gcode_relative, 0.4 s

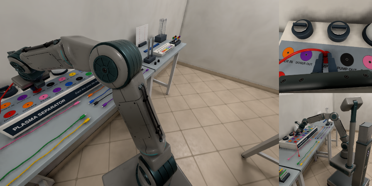R 597 363 110, 52 38 -76, 58 -82 -2, 11. Base. Camera -5 110 451, 64 -35 -69, -49 -87 0

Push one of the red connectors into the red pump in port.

G91 G1 X0.3 Y1.4 Z-7.0 A0.0 B0.0 C0.0 S0.2
